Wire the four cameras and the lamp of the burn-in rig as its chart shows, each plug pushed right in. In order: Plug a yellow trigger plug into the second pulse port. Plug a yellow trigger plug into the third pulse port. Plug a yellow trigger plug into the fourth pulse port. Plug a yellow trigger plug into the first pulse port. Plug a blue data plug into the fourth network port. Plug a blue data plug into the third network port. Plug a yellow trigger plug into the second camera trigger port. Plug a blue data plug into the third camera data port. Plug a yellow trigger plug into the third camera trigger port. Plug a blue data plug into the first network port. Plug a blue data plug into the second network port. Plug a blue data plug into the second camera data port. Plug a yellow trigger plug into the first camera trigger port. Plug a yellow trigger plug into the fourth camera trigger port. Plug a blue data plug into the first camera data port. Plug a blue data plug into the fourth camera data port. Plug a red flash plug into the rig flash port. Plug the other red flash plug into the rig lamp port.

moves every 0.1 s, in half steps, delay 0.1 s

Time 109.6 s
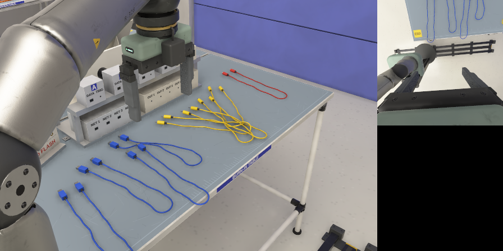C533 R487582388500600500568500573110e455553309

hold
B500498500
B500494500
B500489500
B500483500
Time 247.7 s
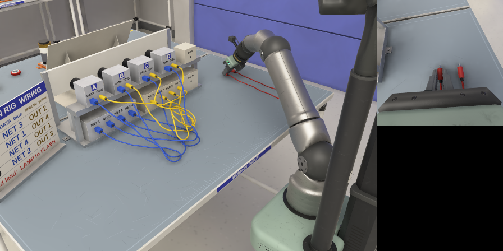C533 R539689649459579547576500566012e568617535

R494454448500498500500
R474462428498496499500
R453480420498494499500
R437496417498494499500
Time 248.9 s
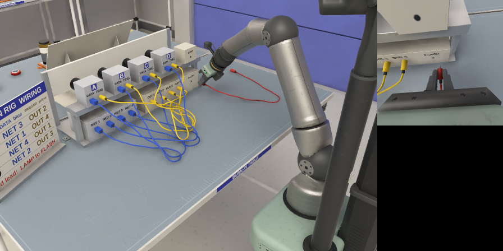C533 R509678603455579542569500573012e563591503

R486500498500498500500e486504496
Re496500500
R500498500
hold
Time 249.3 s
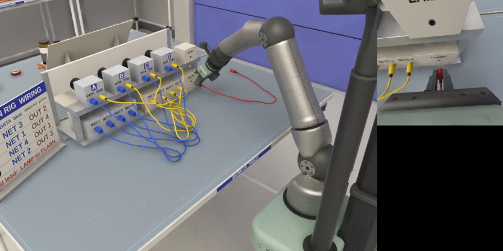C533 R505678602455579542568500574012e560591501

R497500503
R492500510498500499500
R488500514
R488500512498500499500
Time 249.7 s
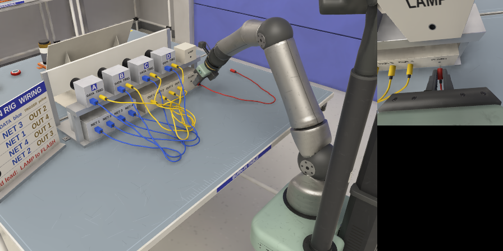C533 R504678603455579541568500574012e559592502

R489500511
R490500509
R488500512
R485500515
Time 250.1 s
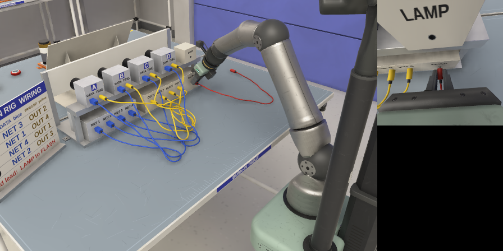C533 R502678605455580540567501574012e557594504

R485500515
R486500514
R492500510
R496500505
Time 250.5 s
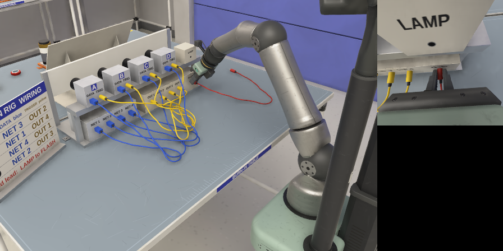C533 R501678606455580539567501574012e556595505

R498500504
hold
hold
R497500503502500501511
hold
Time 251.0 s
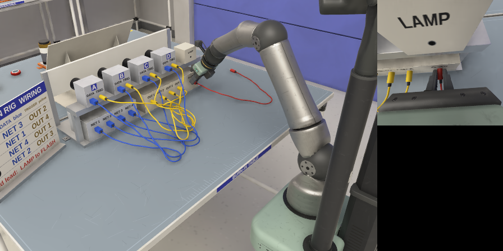C533 R501678606455580540567501574012e556595505

hold
hold
R506490496
R514476488
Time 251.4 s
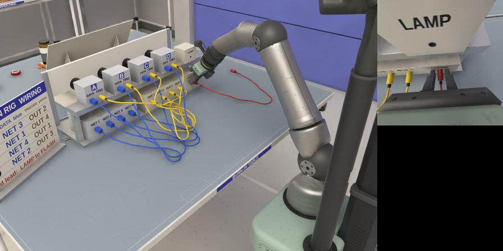C533 R500678606455579541567501574023e556595505

R533466494500502500500
R554470516
R567482541500504500500
R572498562500506500500
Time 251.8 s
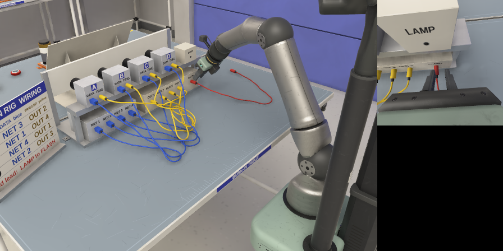C533 R507672606455579541568500573023e560592503

R570508572500506500500
R571512575500506500500
R571510573
R571510575502504501500
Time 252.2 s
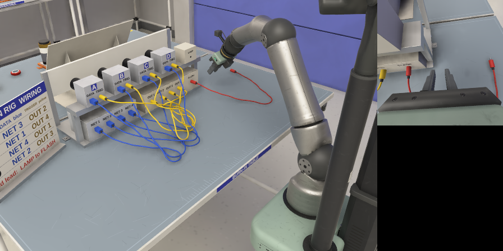C533 R523672621457579543571501570023e564596512

R571510575502506501500
R571510575500506500500e514544554
R571510573500506500500
R568512572502506501500
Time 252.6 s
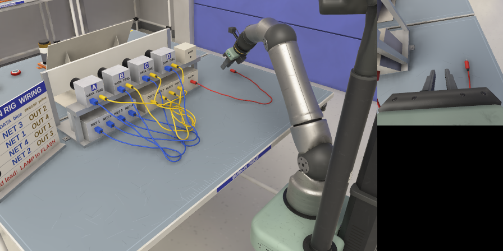C533 R537674636458579545573500568023e568604524

R562508565502506501500
R545506549
R527504529502502501500
R512502512502502501500
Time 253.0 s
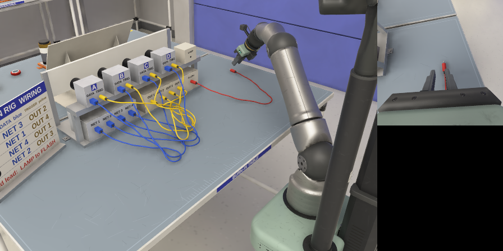C533 R552677651460579546576500565023e574615535

hold
hold
hold
R493514506
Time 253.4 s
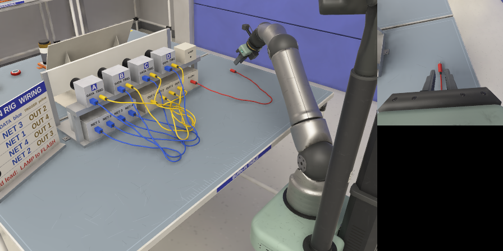C533 R554677653460579547577500564023e575616536

R486530514500498500500
R481544520
R481548520500498500500
R484544517
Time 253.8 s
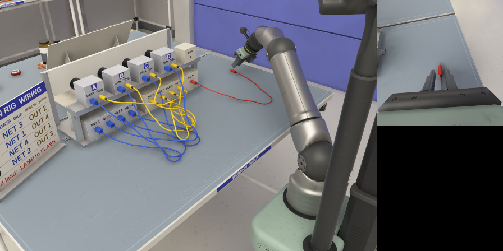C533 R551683656460579547576500565023e574620539

R490532513
R496516505
R497506501
hold
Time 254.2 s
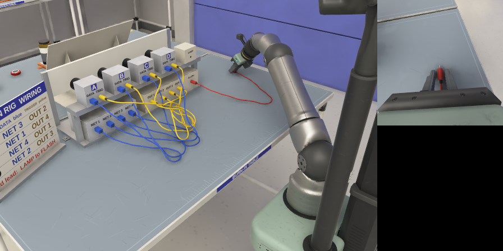C533 R549690658459579546576500566023e573626542

hold
R500500500500500500477
hold
hold
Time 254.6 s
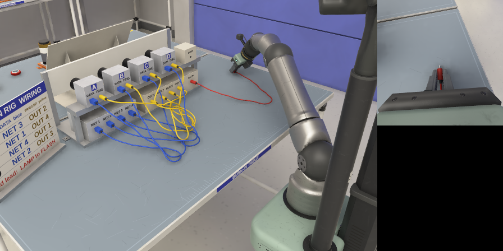C533 R549690658460579547576500565012e573626542

hold
R503492497
R508474490
R508454475
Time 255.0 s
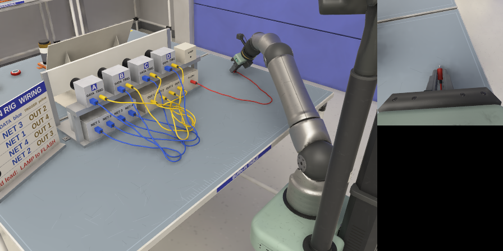C533 R549689658460579547576500565012e573625542

R501442455
R482440438498498499500
R459450431498496499500e475436440
R445460429500494500500e470442438
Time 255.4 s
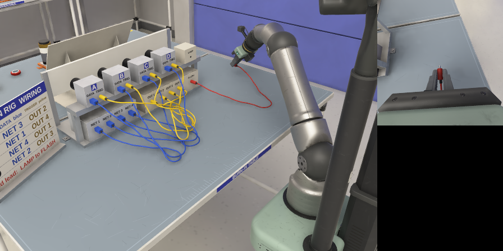C533 R547676647459579546575500566013e573613533

R439460429e474446437
R441460428499496497500
R439462427498494499500
R439462427
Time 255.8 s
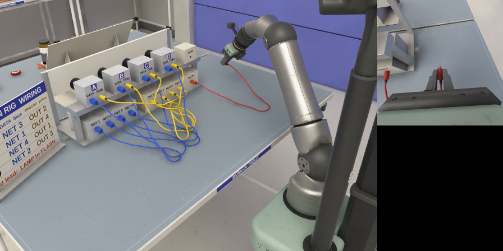C533 R535668633458579545573500568013e567600519

R440460430500496500500
R439460429
R441460428498496499500
R441460428498494499500
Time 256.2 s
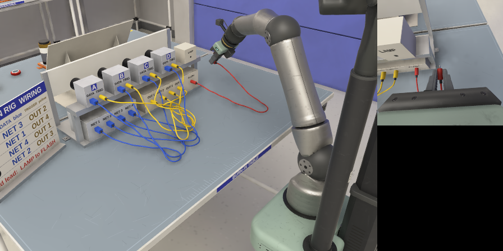C533 R520659615456579544571500571013e565592505

R440462430500494500500
R445470445
R453478472500498500500
R470488494
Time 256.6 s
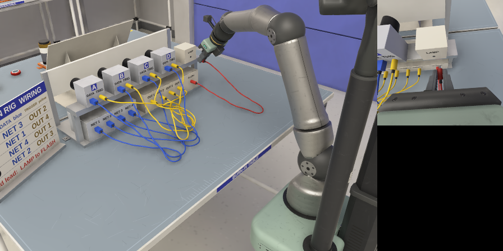C533 R508651602455579542568500573013e565586494

R487496499
hold
hold
hold
R493500506498500499500
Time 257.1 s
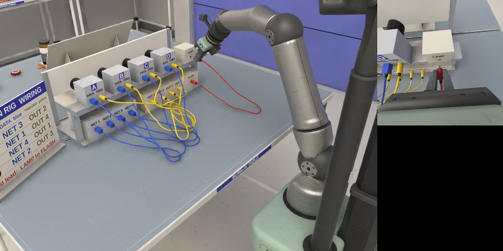C533 R505650602455579542568500573013e563587494

R486500514
R485500515
R487498510
R490498509
